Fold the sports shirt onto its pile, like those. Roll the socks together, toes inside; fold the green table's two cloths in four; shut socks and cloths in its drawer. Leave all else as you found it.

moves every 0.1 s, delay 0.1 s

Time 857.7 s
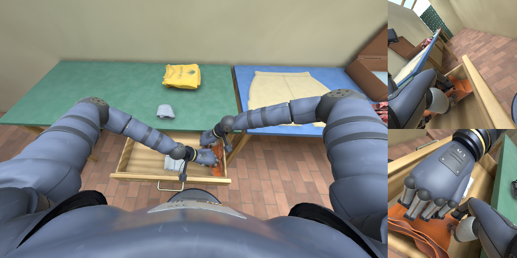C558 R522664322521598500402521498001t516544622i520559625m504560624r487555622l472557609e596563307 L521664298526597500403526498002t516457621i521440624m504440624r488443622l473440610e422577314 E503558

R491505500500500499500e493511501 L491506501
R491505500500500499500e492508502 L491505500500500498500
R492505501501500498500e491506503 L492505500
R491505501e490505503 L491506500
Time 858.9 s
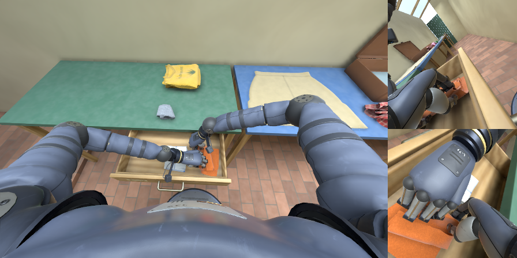C558 R509669323533594500406533498001t516544622i520559625m504560624r487555622l472557609e581571311 L509669298536593500407536498002t516457621i521440624m504440624r488443622l473440610e404589299 E503558

R497500500500500499500
hold
hold
hold
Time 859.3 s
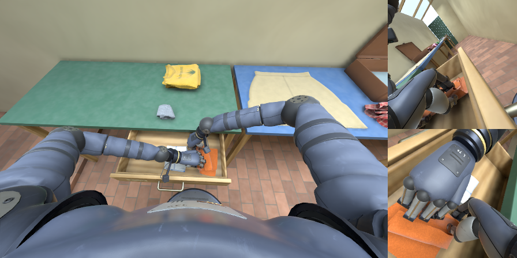C558 R508670323534594501406534498001t516544622i520559625m504560624r487555622l472557609e579572311 L507670298537593500407537498002t516457621i521440624m504440624r488443622l473440610e401591296 E503558

hold
R502496500500500501500 L502495500500500501500
R504492500500500503500 L504491500500500502500
R505489500500500504500 L506489500500500502500
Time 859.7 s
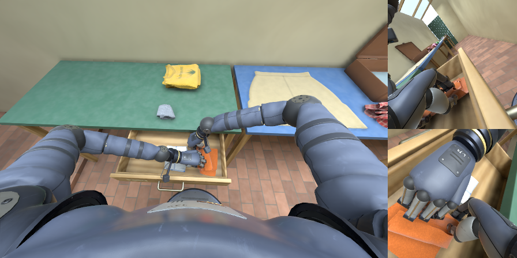C558 R509669323533594501406533498001t516544622i520559625m504560624r487555622l472557609e580572311 L508668298537593500407537498002t516457621i521440624m504440624r488443622l473440610e402590297 E503558

R505489499500500504500 L505490500500500503500
R505489500500500503500 L505489500
R504490500500500503500 L504489500500500502500
R504490500499500504500 L504490499500500503500
